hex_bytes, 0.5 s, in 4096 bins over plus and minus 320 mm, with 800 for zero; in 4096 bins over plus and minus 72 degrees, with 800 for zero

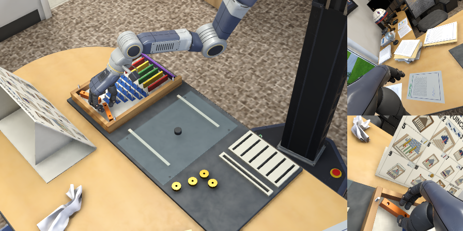R -272 1128 1023, -1 100 -3, -91 -3 -41, 18, tips 14 30 124, 23 63 125, 6 63 125, -10 42 57, -22 41 52. L 496 776 639, 0 100 0, 58 0 82, 96, tips 15 12 123, 21 -106 124, 4 -106 125, -13 -107 122, -28 -104 102. Base. Camera 1189, -3 76 65, 100 4 0

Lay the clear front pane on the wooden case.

92570170D816806609A0C8007D98008008298008008238008007F28228017F8814800800800800800800000800800800800800800800800800800800800800800800800800800
